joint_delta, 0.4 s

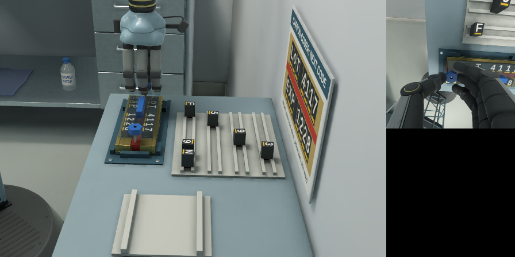R joints -50 43 -24 118 -142 -27 -132, 553 285 73, 0 0 -100, 64 -77 0, 21, tips 0 -21 175, 30 14 176, 0 23 179, -30 14 176. Torso joints 627. Base. Camera 1296 -446 572, -54 66 -52, 77 64 2

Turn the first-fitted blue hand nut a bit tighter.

R438526421496596461767484t500526487i500489496m500477493r500489496 B500500500
